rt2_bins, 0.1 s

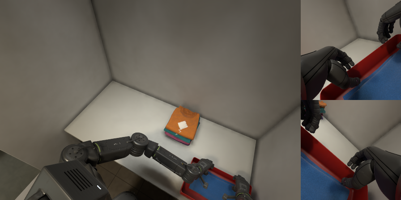R 687 -231 98, 21 12 -97, 85 47 24, 31, tips 12 18 104, 18 61 105, 3 61 106, -11 61 102, -24 63 92. L 626 -107 99, 30 -28 -91, -94 -22 -24, 30, tips 12 -18 104, 18 -61 105, 4 -61 106, -10 -61 102, -23 -63 92. Base. Camera 212 -132 1069, 35 52 -78, 83 -56 -1

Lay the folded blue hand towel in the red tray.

0 128 128 135 130 127 128 132 128 125 128 128 130 128 128 131 128 128 130 128 128 131 128 127 128 135 131 125 126 131 128 131 128 128 125 128 128 124 128 128 124 128 127 124 128 128 128 128
